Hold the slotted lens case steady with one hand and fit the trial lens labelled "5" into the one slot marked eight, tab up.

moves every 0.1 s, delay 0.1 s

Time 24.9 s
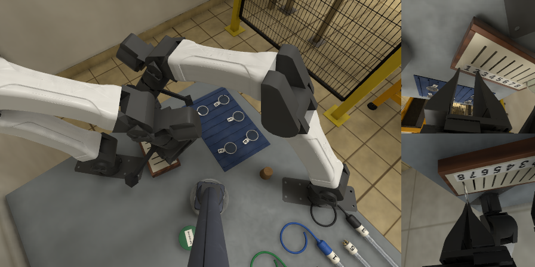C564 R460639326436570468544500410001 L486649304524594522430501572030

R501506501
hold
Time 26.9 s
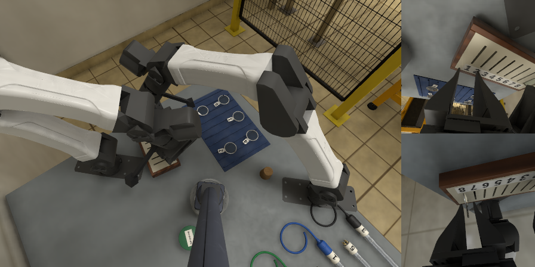C564 R460639325437571469545501411020 L486649304524594522430501572030

R503473510500500496500 L501452491
R508475512499501494500 L502441488501498497500
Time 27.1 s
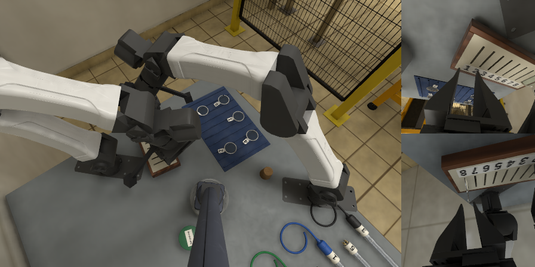C565 R459631326434569470545504411020 L486645303524595522431501572030

R512479511498502492500 L497441486502497500500
R514482507 L488451487
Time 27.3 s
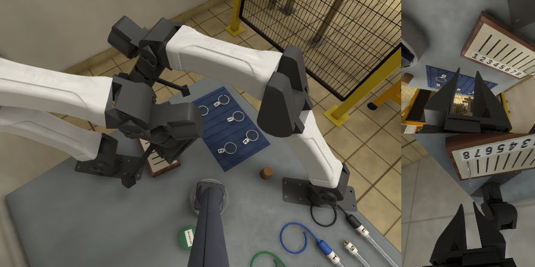C564 R458625328434569470545505411020 L489635301530593522432505573030

R516486504498502492500 L482462489
R516494502 L482474495
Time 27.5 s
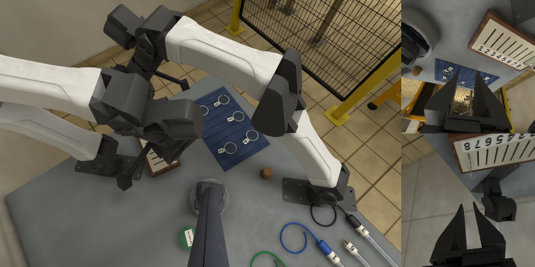C564 R459620329434569471544505410020 L488629298530593521432505573030

hold
R511511502 L488493501
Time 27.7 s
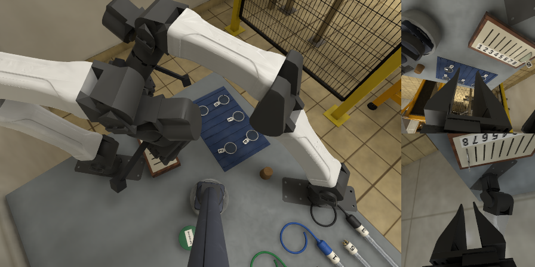C564 R460617328435570470544504410020 L487626297528594522431504572030

hold
hold
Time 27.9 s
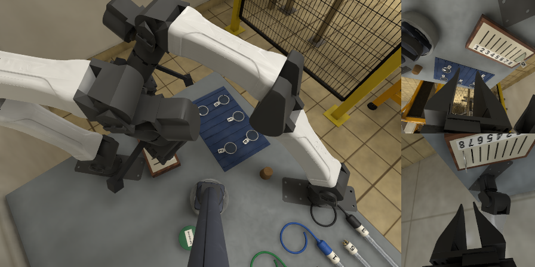C564 R461618328436571470544502410020 L485626298525594522430502572030

hold
hold
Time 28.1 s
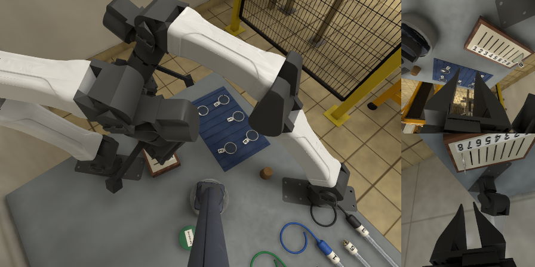C564 R462618327437571469544501410020 L485626298525594523430501571030

hold
hold
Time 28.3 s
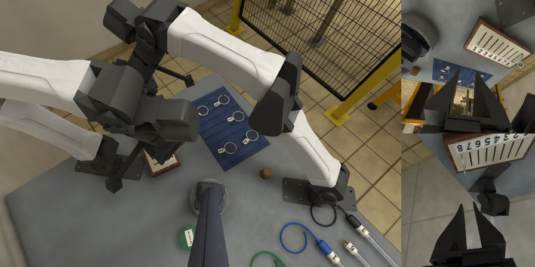C564 R462618327437571469544501410020 L485626298524594523430501571030

hold
hold
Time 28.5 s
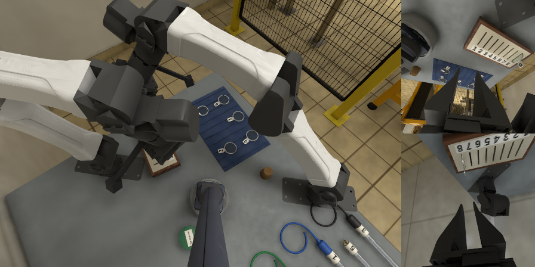C564 R462618327437571469544501410020 L485626298524594523430501571030

hold
hold
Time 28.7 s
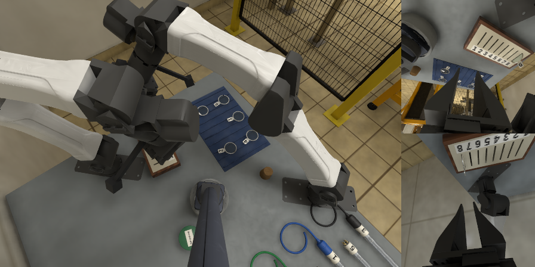C564 R462618327437571469544501410020 L485626298524594523430501571030

hold
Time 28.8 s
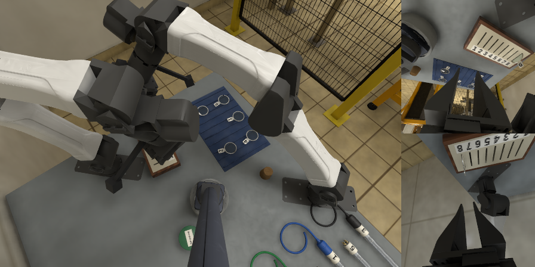C564 R462618327437571469544501410020 L485626298524594523430501571030

hold
hold
hold
hold
hold
hold
hold
hold
hold
hold
hold
hold
hold
hold
hold
hold
hold
hold
hold
hold
hold
hold
hold
hold
hold
hold
hold
R502510506
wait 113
done
